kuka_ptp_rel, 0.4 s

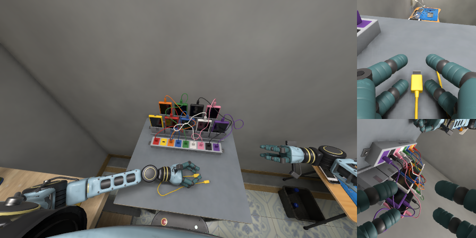R joints 11 72 -33 79 156 -82 -149, 409 -312 149, 9 97 -21, -58 22 78, 37, tips 19 -27 111, 19 27 111, -19 27 111, -19 -27 111. L joints 15 43 -69 109 99 -13 16, 321 -50 27, 21 -92 -34, -98 -22 0, 21, tips 19 19 131, 19 -18 131, -19 -18 131, -19 19 131. Torso joints 745. Base. Camera 130 9 624, 66 8 -74, 13 -99 0

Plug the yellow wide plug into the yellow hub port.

R: PTP_REL {A1 -0.07, A2 0.07, A3 0.02, A4 0.08, A5 0.06, A6 0.04, A7 -0.03}
R: GRIP(37.0)
L: PTP_REL {A1 0.03, A2 0.04, A3 -0.05, A4 0.05, A5 -0.11, A6 0.05, A7 0.12}
L: GRIP(15.6)
L: SET_thumb({thumb_x 0.0, thumb_y -3.0, thumb_z 0.0})
L: SET_index({index_x 0.0, index_y 3.0, index_z 0.0})
L: SET_middle({middle_x 0.0, middle_y 9.6, middle_z -0.9})
L: SET_ring({ring_x 0.0, ring_y -2.5, ring_z 0.1})
